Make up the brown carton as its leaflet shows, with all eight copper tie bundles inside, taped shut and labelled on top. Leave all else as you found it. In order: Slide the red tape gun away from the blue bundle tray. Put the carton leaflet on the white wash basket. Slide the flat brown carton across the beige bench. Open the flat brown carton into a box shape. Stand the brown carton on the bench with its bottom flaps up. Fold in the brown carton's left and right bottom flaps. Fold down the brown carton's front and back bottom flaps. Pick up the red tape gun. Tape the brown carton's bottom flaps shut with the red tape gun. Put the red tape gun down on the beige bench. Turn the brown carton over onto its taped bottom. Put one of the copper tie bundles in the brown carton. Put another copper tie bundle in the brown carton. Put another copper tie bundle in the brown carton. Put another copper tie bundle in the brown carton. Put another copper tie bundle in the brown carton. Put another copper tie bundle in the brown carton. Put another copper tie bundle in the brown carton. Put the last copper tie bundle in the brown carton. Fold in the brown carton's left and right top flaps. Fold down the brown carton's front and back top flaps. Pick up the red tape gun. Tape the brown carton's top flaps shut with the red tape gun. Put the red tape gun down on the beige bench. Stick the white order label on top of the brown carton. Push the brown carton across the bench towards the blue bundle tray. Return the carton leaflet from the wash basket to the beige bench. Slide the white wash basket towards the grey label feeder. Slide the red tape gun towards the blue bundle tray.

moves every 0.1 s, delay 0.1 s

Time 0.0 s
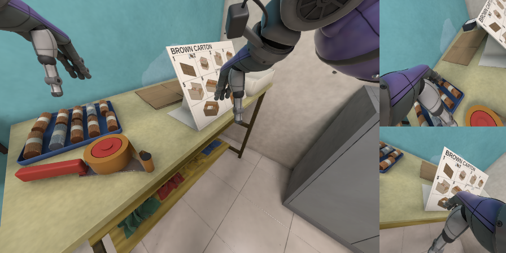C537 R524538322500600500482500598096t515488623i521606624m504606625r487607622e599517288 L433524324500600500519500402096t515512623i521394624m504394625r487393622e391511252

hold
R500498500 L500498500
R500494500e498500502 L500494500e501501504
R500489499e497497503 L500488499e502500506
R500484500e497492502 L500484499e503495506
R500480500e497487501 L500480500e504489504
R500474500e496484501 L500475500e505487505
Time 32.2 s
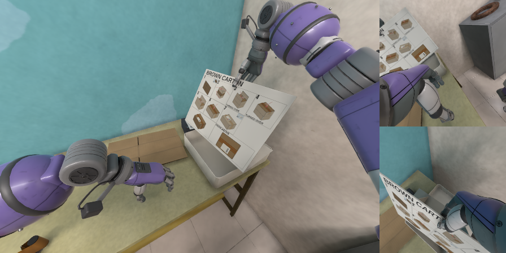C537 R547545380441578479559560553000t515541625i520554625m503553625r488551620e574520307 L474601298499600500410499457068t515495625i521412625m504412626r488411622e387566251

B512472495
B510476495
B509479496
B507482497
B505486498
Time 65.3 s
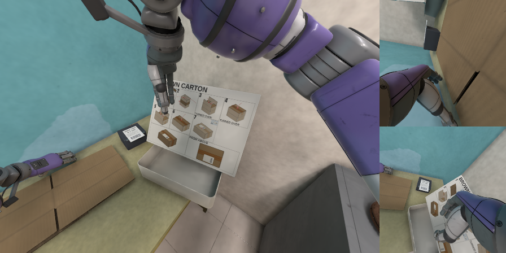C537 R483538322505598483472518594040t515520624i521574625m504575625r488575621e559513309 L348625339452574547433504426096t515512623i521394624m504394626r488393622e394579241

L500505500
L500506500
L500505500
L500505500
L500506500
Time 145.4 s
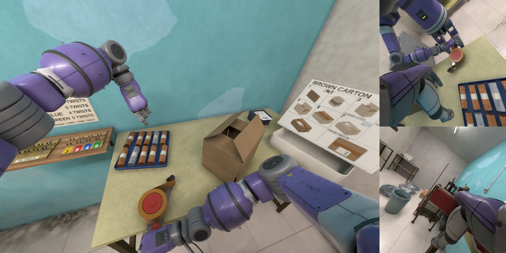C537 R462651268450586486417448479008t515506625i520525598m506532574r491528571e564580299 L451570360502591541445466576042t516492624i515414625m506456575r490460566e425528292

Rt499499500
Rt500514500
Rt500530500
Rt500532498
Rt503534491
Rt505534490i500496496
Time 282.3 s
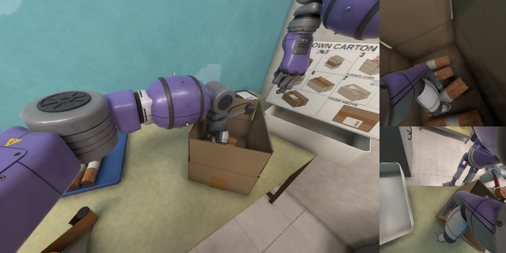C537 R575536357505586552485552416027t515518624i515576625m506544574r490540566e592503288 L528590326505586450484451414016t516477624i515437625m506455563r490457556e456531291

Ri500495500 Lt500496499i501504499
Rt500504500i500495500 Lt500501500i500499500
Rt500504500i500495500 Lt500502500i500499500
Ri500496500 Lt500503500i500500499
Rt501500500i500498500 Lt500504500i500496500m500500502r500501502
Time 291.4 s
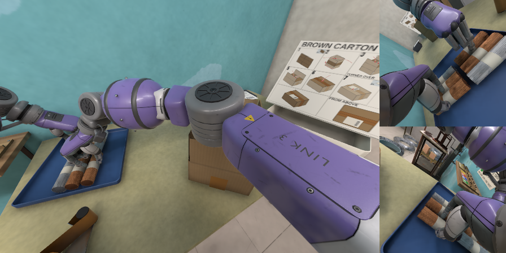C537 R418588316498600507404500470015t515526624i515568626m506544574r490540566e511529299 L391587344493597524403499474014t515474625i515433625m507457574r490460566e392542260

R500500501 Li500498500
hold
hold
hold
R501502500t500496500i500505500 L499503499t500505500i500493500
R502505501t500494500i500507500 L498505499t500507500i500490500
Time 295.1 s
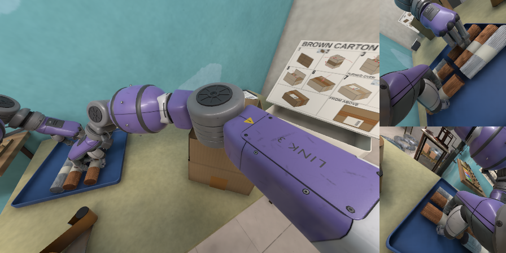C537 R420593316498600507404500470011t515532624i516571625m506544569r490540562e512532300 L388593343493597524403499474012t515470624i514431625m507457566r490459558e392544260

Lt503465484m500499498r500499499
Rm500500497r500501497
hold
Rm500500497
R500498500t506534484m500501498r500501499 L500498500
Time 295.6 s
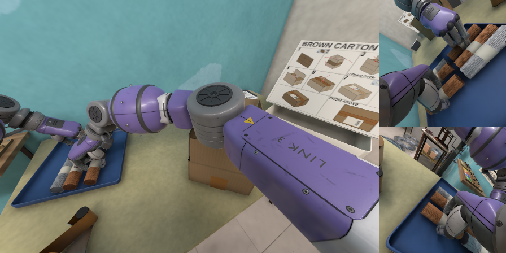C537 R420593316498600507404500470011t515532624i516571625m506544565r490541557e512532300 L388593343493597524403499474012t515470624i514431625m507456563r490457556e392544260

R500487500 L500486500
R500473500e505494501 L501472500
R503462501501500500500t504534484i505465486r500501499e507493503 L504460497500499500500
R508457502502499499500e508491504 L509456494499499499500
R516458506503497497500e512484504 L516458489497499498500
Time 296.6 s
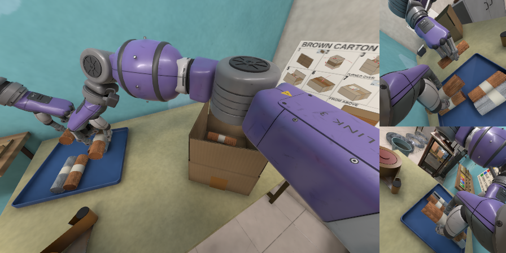C537 R432568322503599516408509463011t517531624i514571625m506545563r490543556e523521304 L400568335495598517404500470012t515470624i514431625m507456563r490457556e385535251

R550478520509489492500e530484504 L549479470491495497500
R551479520508489492500e531485502 L549480470490495498500
R550478520508489492500e528485501 L550479472490494498500
R552477520508489492500e529485500 L551478473490493499500
R551479519507489492500e527488499 L552479475489492500500
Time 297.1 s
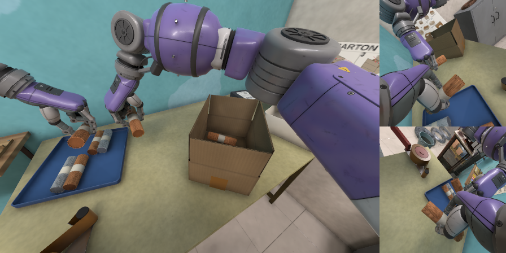C537 R460555334511593535420529448011t517531624i514571625m506545563r490543556e540512305 L427556317498600500408498461012t515470624i514431625m507456563r490457556e383531245

R552479519506489492500t502534484e528488497 L553478477489491502500
R551479518505489492500e525488496 L553478481489489503500
R551478518505489492500 L554479484488487505500
R552479518505489492500 L556479492487484507500
R553480517504489492500e524491494 L555480501488482509500
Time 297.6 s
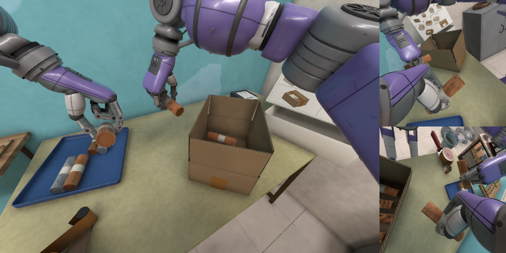C537 R486544344515587547436545438011t517532624i514571625m506545563r490543556e554507304 L454546306495598481417485447012t515470624i514431625m507456563r490457556e388522254

R553481515503489492500e523488492 L552482513489478511500
R553482512503488492500e525490491 L548484522490475513500
R553486506502488493500e529495491 L543487532491473515500
R553491499502487493500e534497489 L538489538493473515500
R551498488501486493500 L523493528497482510500
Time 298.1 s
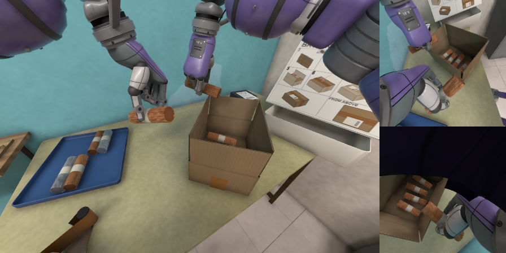C537 R511536351515582555455555430011t516532624i514571625m506545563r490543556e568503300 L477538311488591460444460428012t514470624i514431625m507456563r490457556e414506274

R548503479501486492500 L510496512500491505500
R530503482501491495500 L499499501501498501500
Rt501534484i506464485 L498499499
R500499499
Lt503466485i507536485m500499500r500499500
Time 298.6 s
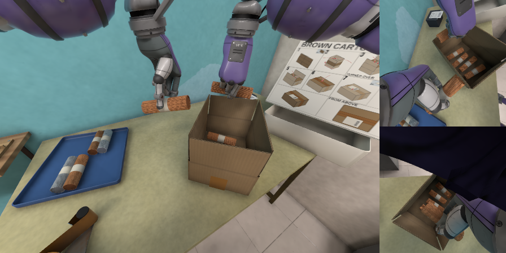C537 R532536345512579560476561424011t516532624i515571625m506545563r490543556e583505295 L485536319486587453466451420012t515470624i514430625m507456563r490457556e426502279

R500502499t506533485
R500520498
R501542497t513532485i501464485e511517501
R501556498e513522501
R501557498e511524502
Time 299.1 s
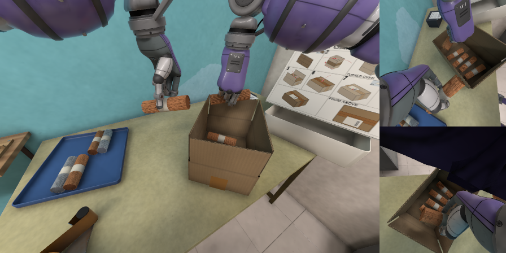C537 R532544345512579560476561424010t509533623i519571625m506545563r490543556e585508295 L485536319486587453466451420012t514470624i514430625m507455563r490456556e426502279

R500558498e508525503
R500556499e505522503
R500551500e503520503
R500545499e501517503
R500538498
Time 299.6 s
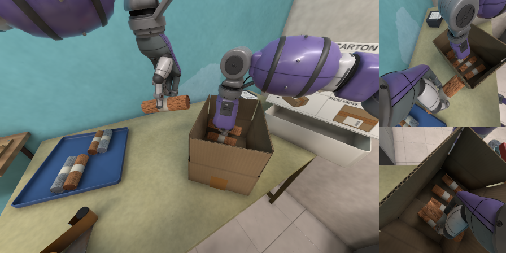C537 R532574345513579560475561424011t518532624i514571625m506545563r490543556e589520296 L485536319486587453466451420012t514470624i514430625m507455563r490456556e426502279

R500528499
R500516499
R500507499t501534484i506466486
hold
Rt501537483i506469487
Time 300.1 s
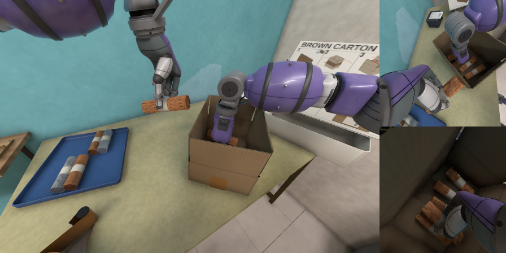C537 R532585345512579560475561424012t519529624i515568625m506545563r490543556e590525297 L485536319486587453466452420012t514470624i514430625m507455563r490456556e426502279

R500499500500500500500
R500499500
hold
hold
hold
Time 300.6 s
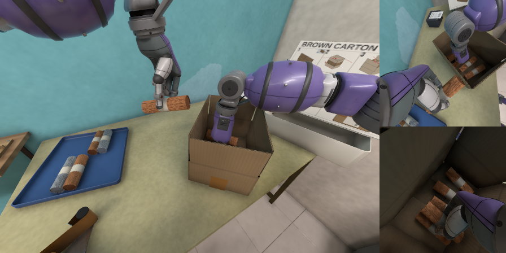C537 R532585345511580559475560424012t517529624i514569625m506545563r490543556e590525297 L485536319486587453466451420012t514470624i514430625m507455563r490456556e426502279

R500499500500500500500
hold
Rt501537483
R500499499
hold
hold
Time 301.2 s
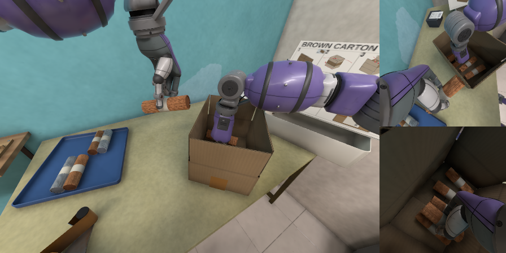C537 R532585345511580559475560424012t516530624i514569625m506545563r490543556e590525297 L485536319486587453466451420012t514470624i514430625m507455563r490456556e426502279

R500499500
hold
R500500500t504533486i506469488 Lt505467485i507537484
Rt501516495i502485496
Rt500499500i500500501
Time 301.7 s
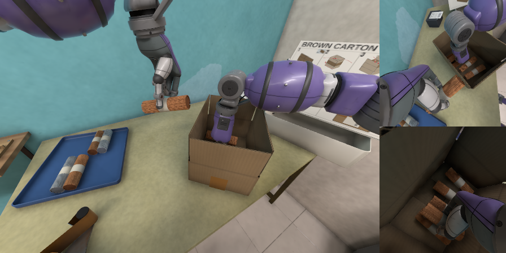C537 R532585345512580559475560424012t514530624i514570625m506545563r490543556e590525297 L485536319486587453466451420012t514470624i514430625m507455563r490456556e426502279

Rt500499500i500501500
Rt500499500i500501500
Rt500499499i500502499
Rt500497500i500504500
Rt501490500i501509500m500499505r500498504
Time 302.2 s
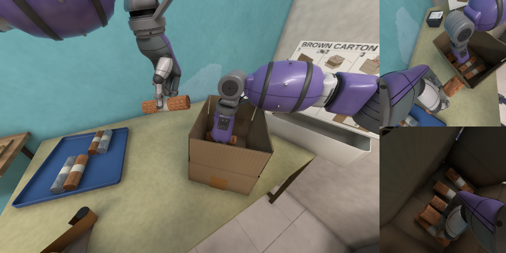C537 R532585345511580559475560424016t514527624i514571625m506545563r490543556e590525297 L485536319486587453466451420012t514470624i515430625m507455563r490456556e426502279

Rt501492500i501510500m500500506r500497506
Ri501511500m500500506r500498508
Rt500498500i500510500m500500506
R501504499i500510500m500499505r500500504
R501506499500500499500i500510500
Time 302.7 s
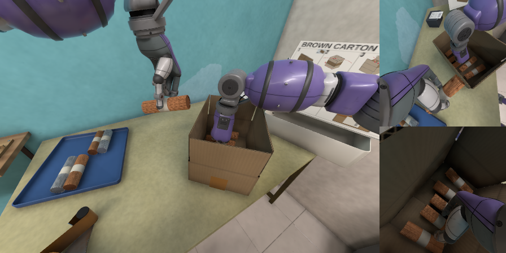C537 R532584345511580559475560424026t515519624i515576625m506544571r490540564e590525297 L485536319486587453466451420012t514470624i515430625m507455563r490456556e426502279

R501492499 L504499501
R501469499i500512501 L508499502
R501448501i500506500 L511499502
R500439500i500494500e496474497 L511499500
R500440500500500499500i500490500e493471497 L511499500
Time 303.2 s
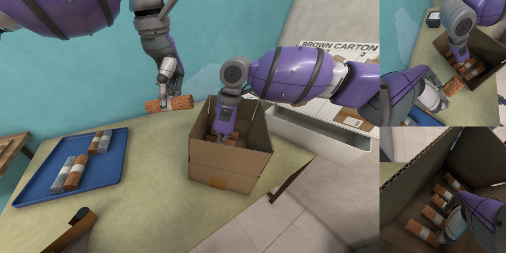C537 R532576344512580559475560424032t515518624i515586625m506543574r490540566e590521296 L487536320486587453466451420012t514470624i515430625m507455563r490456556e428502279

R500439500i500491500 L512499501
R508445503 L518500501
R519453507 L525501500
R537467514 L538502499
R554479520e516497488 L549502499
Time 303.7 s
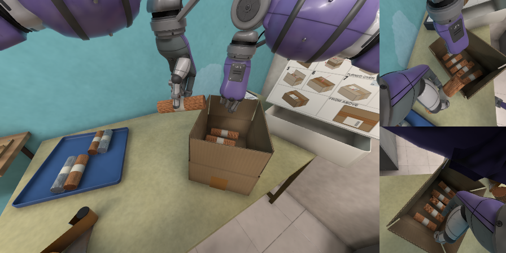C537 R536545346512580559476560424027t515518624i515576625m506543574r490540566e587509294 L496536320486587453466451420012t514470624i515430625m507455563r490456556e435501282

R564488524e517501489 L556504499
R565490524e514500490 L556505498
R555492521 L547512498
R544493517 L537523498
R525496510 L521539500e512517506
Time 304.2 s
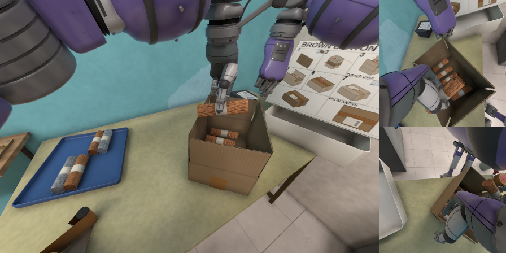C537 R565537357512580559475560424027t515518624i515576625m506543574r490540566e594509290 L522539319486587453466451420012t514470624i515430625m507455563r490456556e457502285

R509498504501500499500 L508550500e497521508
R501499501 L501558500e490526509
L498559500e490527509
L499557500e492530508
L500551500e495533508
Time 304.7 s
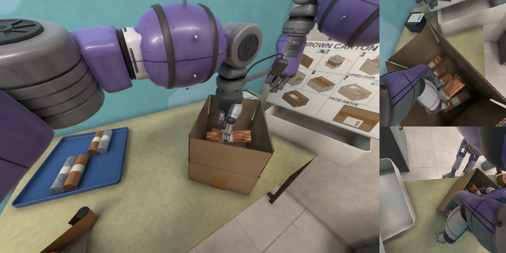C537 R572536359512580559476560424027t515518624i515576625m506543574r490540566e594509289 L527561319486587453466451420012t514470624i515430625m507455563r490456556e458513288

Re500500500 L500541499e497530505
L500533499e499526504
L500520500
hold
hold
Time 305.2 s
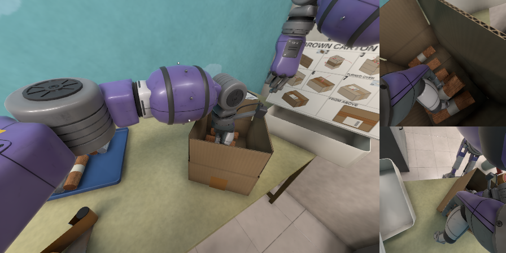C537 R572536359512580559476560424027t515518624i515576625m506543574r490540566e594509289 L527585319486587453466451420013t514471624i515431625m507455563r490456556e456527291

hold
L500499500500500500500
hold
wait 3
L500500500t502482494i503519494
Lt500501500i500501500
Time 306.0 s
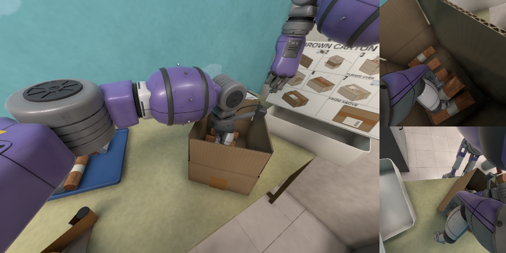C537 R572536359512580559476560424027t515518624i515576625m506543574r490540566e594509289 L527585319486587454466452419013t514471624i515431625m507455563r490456556e456527291

Li500499500
Lt500501500i500498500
Li500497500
L500501500t500502500i500497500
Lt500509500i500492500m500501504r500502504
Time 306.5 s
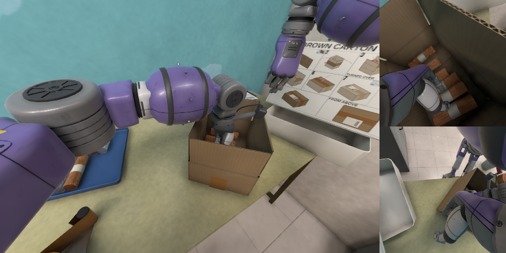C537 R572536359512580559476560424027t515518624i515576625m506543574r490540566e594509289 L527584319486588454466452419016t514474624i515430625m507455563r490456556e456527291

Lm500502507r500503506
Lt501505500i500493500m500502507r500503507
Li500493501m499500506r500501505
Li500492501m499500504r500500504
Li500492501m500500503
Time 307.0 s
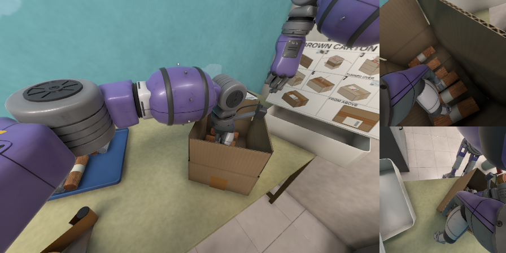C537 R572536359512580559476560424027t515518624i515576625m506543574r490540566e594509290 L527584319486588454466452419025t515481624i515426625m507457571r490460564e456527291

L500489501
L500467501i499493500
L500448500i499498500
L500440500i500505500e506469495
L500439500i500506500e508467493
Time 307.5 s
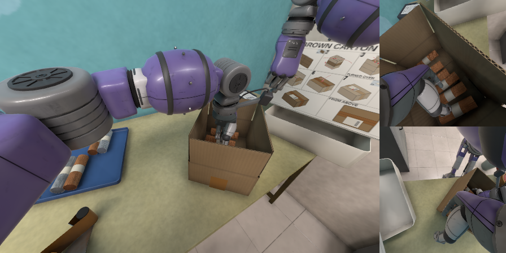C537 R572536359512580559476560424027t515518624i515576625m506543574r490540566e594509289 L527573319486588454466452419029t515481624i515418625m506457574r490460566e456522290

L500441500499500500500i500505500e510464490
L500440500e513463488
L500441500e515465486
L500453499e515471488
L500475500
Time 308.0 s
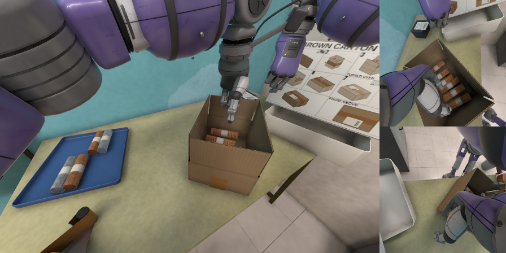C537 R572536359512580559476560424027t515518624i515576625m506543574r490540566e594509289 L527545319486587453466451420026t515481624i515424626m507457574r490460566e462504285

hold
hold
hold
hold
hold
B498505501
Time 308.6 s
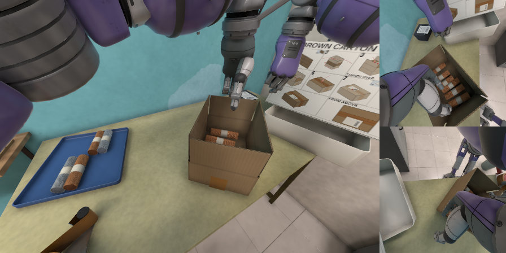C537 R572536359512580559476560424027t515518624i515576625m506543574r490540566e594509289 L527536319486587453466451420026t515481624i515424626m507457574r490460566e464500283

B494513503
B490522506
B487527507
B487528507
B489525506
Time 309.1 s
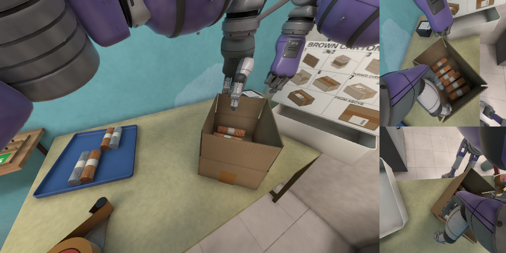C537 R572536359512580559476560424027t515518624i515576625m506543574r490540566e594509289 L527536319486587453466451420026t515481624i515424626m507457574r490460566e464500283

B493517505
B497508502
hold
hold
hold
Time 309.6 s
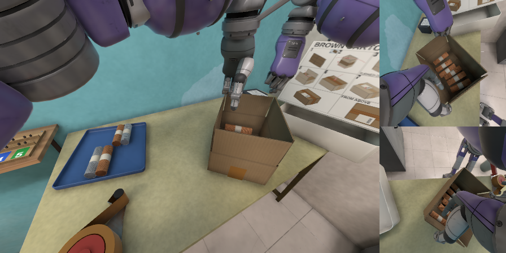C537 R572536359512580559476560424027t515518624i515576625m506543574r490540566e594509289 L527536319486587453466451420026t515481624i515424626m507457574r490460566e463500283

hold
hold
hold
hold
R479498488501508504500t501503500i500496500 L477506501503504499500t500496500i500506500
R458495476501516508500 L454512503505509498500
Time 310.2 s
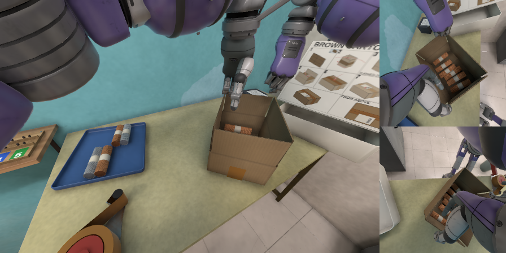C537 R572536359512580559476560424027t515518624i515576625m506543574r490540566e594509289 L527536319486587453466451420026t515481624i515424626m507457574r490460566e463500283

R445495470500520510500t500503500i500496500 L438516503506511498500t500496500i500506500
R445498473499519511500t500503500i500496500e500497499 L440516503506511498500t500497500i500504500e435510495
R446503476497517512500t500503500i500496500e496496502 L442516503506511498500t500497500e437512490
R445505478496515511500t500503500e491497505 L442516503506511498500i501505499e440515487
R442507480494514511500t500503500e487499510 L441517503506512498500t500491498i501510497m500500498r500500498e444519483
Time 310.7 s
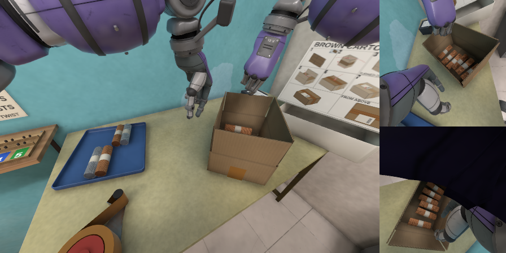C537 R550535348517581556448556435020t515522624i515570625m506543574r490540566e595508289 L503543321483592464452460422017t515477624i515431626m507457574r490460566e433505283

R441509482494513510500t500506499i500494499e483500512 L441516504506512498500t500499500i500501500m500500501r500500501e447519480
R444511485493511509500t500501500i500499500e481500513 L442515503506511498500i499496501r500500501e452519477
R444513487493510509500t500504499i500496499e478501514 L442515503506510498500e455520474
R443515488493509508500t500511498i501489497m500500498r500501498e475502515 L441516503506511498500e458522471
R443517489493508507500t500500501i500499500m500500501r500500501e472503515 L441517503506511498500e462521471
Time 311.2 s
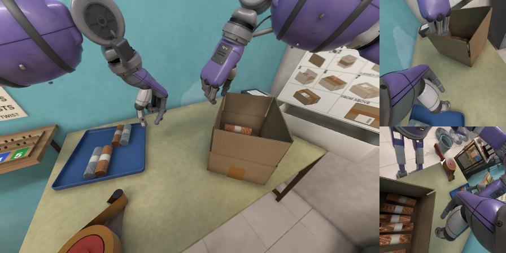C537 R518540338514590542425537446013t515527624i516566625m506543574r490540566e586508295 L470552323481596480434472430014t515474624i515433625m507457575r490460566e406515272

R444517490493507506500t499496501i499506501r500500501e469503515 L442516503506511498500e466520469
R443518491493507506500e466505515 L441516503506511498500e470520469
R445518492494506506500e465506514 L442516503506511498500e476518470
R444520493494506505500t500499500e463508513 L441517503506511498500e478517472
R443520493494505505500e460508511 L440516503507512498500e483515473
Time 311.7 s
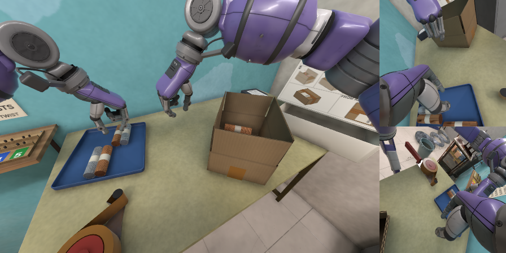C537 R490549332509595529415523453014t515526624i515567625m506543575r490540566e569510302 L440560325482598494421482442014t515474624i515433625m507457575r490460566e389525256

R443520493494505505500e458509509 L441516504507512498500e487514476
R444520494494505504500e456511507 L444516506507511499500e491512484
R444521494494505504500e454513505 L452515510506511499500e497510495
R444522494494505504500e453514502 L465514518506511499500e503507506
R445521495495505504500 L481511528506511498500
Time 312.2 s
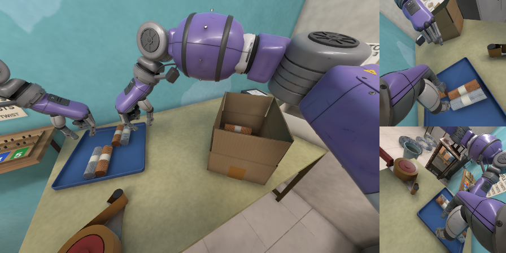C537 R463558329505598519410513458014t515526624i515568625m506543575r490540566e547515307 L414567328485599508411490455014t515474624i515433625m507457575r490460566e383532247

R444521495494504503500 L497509538507511498500
R445520496494504503500 L510507545507511499500
R445521495494504504500 L519507551506510499500
R448521495495504504500 L523505551506510499500
R466513497497503502500 L517503534
